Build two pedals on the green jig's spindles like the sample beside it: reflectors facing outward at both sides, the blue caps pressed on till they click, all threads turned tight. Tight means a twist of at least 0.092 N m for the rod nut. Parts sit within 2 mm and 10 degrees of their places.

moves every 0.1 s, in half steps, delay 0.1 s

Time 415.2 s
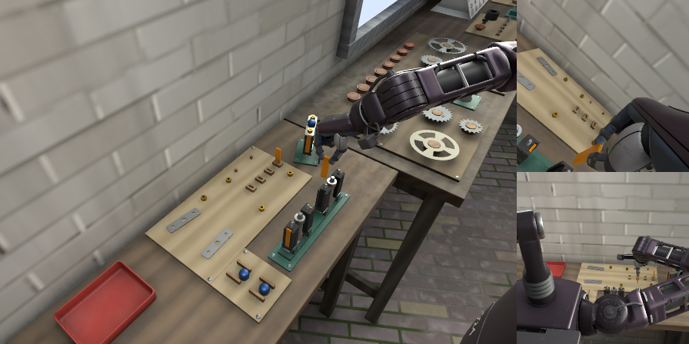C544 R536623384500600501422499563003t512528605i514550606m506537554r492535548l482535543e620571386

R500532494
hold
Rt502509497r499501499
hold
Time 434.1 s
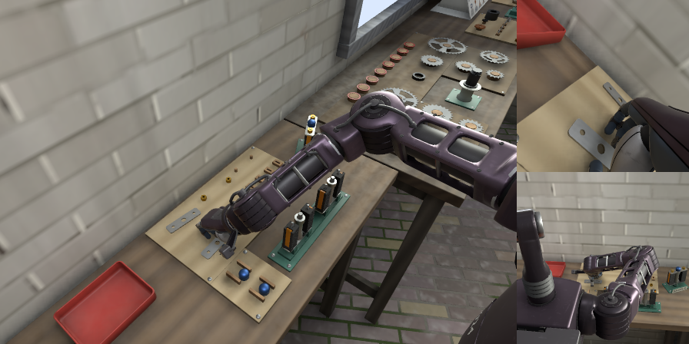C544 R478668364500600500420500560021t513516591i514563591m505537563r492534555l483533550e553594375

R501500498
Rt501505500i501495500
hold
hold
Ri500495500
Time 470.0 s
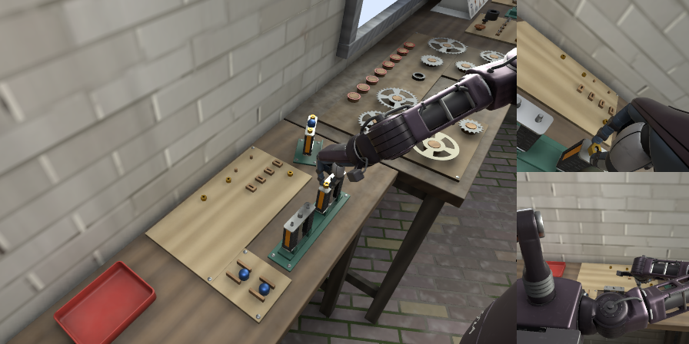C544 R538641386500600500432500574002t511529605i515550607m505538559r492535552l482534547e617577387

Rt504500500i499500500
Rt503497500i500503500
Rt502496500i499504500
Rt499497499i501503499
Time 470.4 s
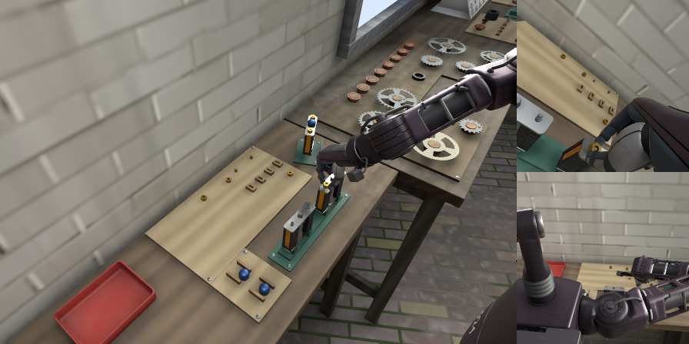C544 R539641386500600500433500574005t515527605i513552607m505538559r492535552l482534547e617577387

Rt493499500i505501500
Rt489502500i510498500
Rt488505500i510496500
Rt494506500i506494500
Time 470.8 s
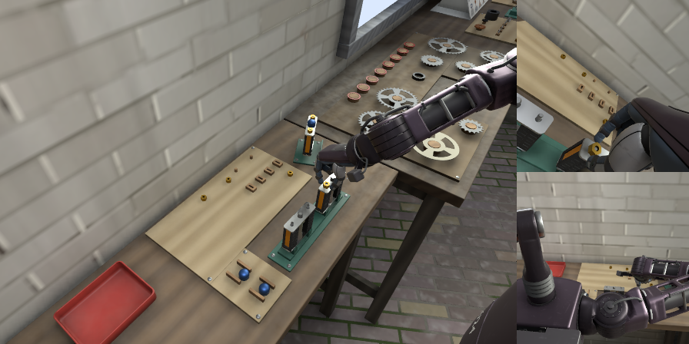C544 R539641386500600500433500574008t509525605i518553606m505538559r492535552l482534547e617577387

Rt501508499i500492499
Rt507510499i495489498
Rt508510498i494489497
Rt509506499i496493498
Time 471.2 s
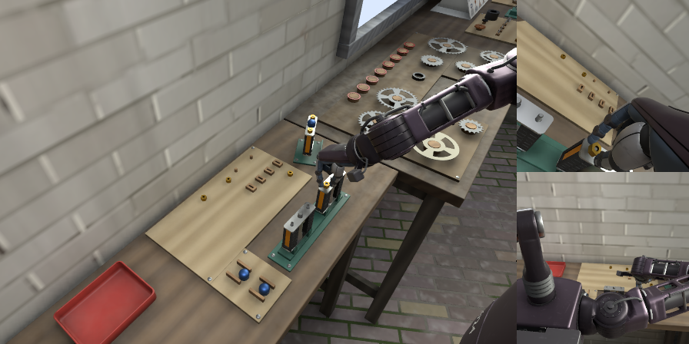C544 R539641386500600500433500574000t505533605i522546606m505538559r492535552l482534547e617577387

R500500498
Rt509506498i497493497
Rt509507497i496492496
Rt509508497i495492496
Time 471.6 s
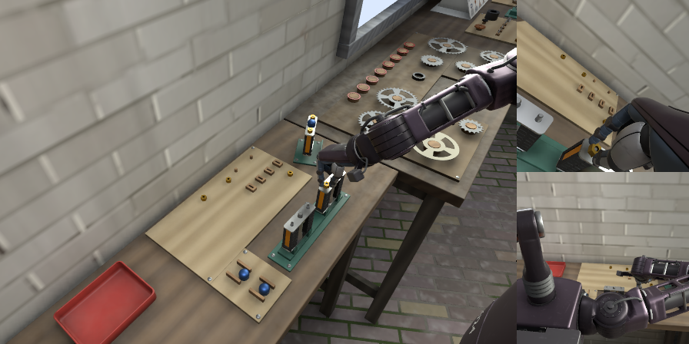C544 R539641386500600500432500574000t507532605i521547607m505538559r492535552l482534547e617577387

Rt509509497
Ri497490497
Rt507511496
Rt506511496
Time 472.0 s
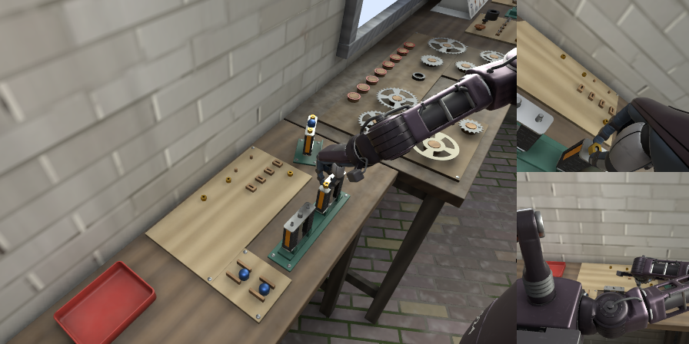C544 R539641386500600500432500574002t512529605i514550607m505538559r492535552l482534547e617577387

Rt503498500i499501500
Rt503495500i499504500
Rt501496500
Rt496497499i504503499
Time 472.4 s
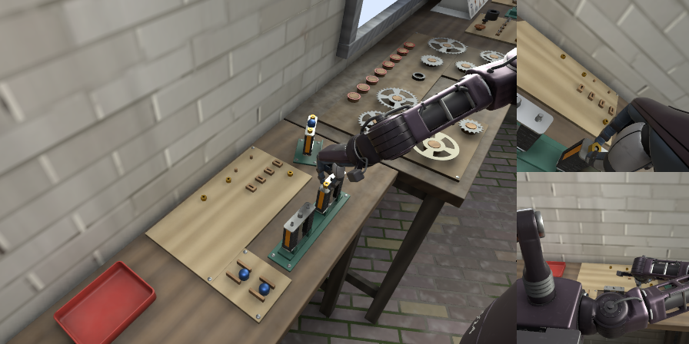C544 R539641386500600500433500574006t516526605i513552607m505538559r492535552l482534547e617577387

Rt490501500i508500500
Rt488504500i511496500
Rt491506500i508494500
Rt498507500i502493499
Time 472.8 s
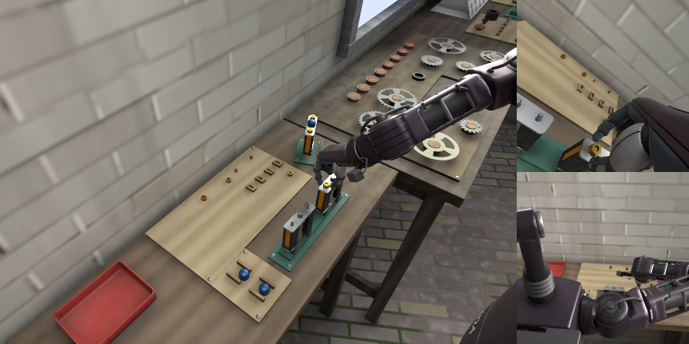C544 R539641386500600500433500574007t507526605i521553607m505538559r492535552l482534547e617577387

Rt505509499i496491498
Rt508511498i494489497
Rt509506499i496493498
hold
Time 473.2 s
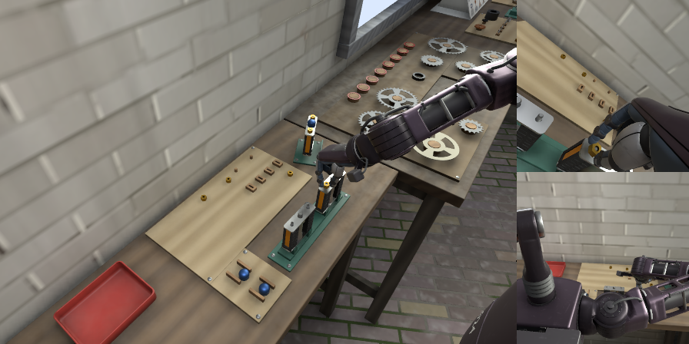C544 R539641386500600500433500574000t505533605i522546606m505538559r492535552l482534547e617577387

Rt509506498i497493497
Ri496492497
Rt509508497
Ri496491497
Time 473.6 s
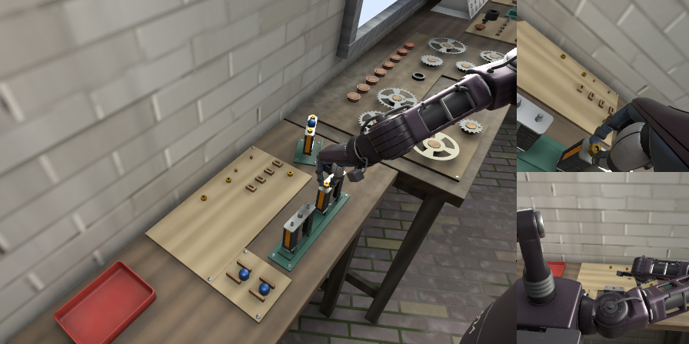C544 R539641386500600500432500574000t507531605i520548607m505538559r492535552l482534547e617577387

R500500498t508510496
Rt508510496i497490496
hold
Rt504500500i498501500
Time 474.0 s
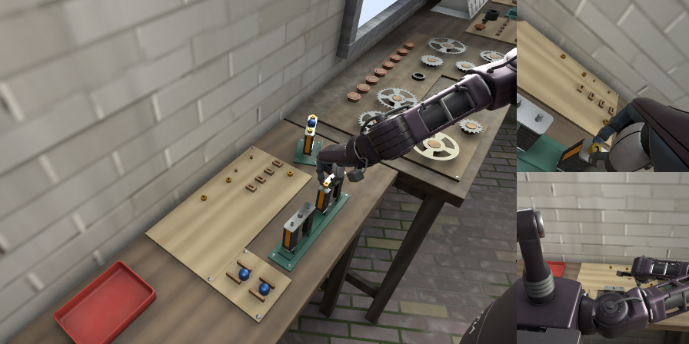C544 R538641386500600500432500574002t512529605i515550607m505538559r492535552l482534547e617577387

Rt503497500i499504500
Rt502496500i499504500
Rt498497500i502503500
Rt492499500i507501500
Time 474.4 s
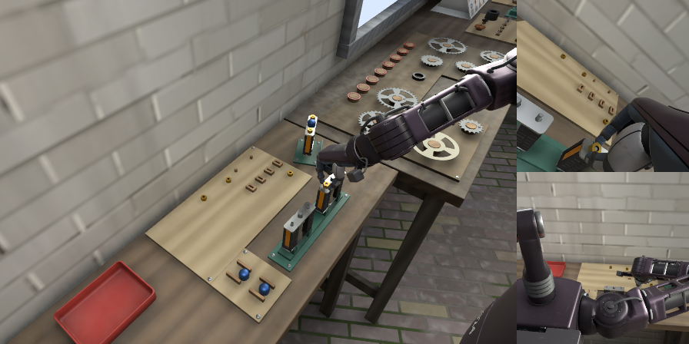C544 R539641386500600500433500574006t516526605i513553607m505538559r492535552l482534547e617577387

Rt488503500i510498500
Rt489505500i510495500
Rt495507499i504494499
Rt503509499i499491498
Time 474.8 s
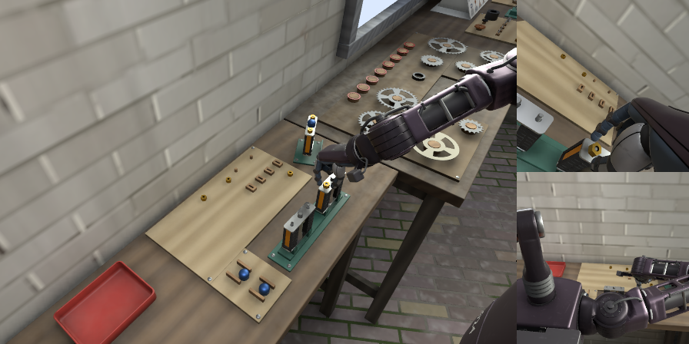C544 R539641386500600500433500574004t503528605i524551607m505538559r492535552l482534547e617577387

Rt508510498i495489497
Rt509507499i495492498
hold
Rt508506499
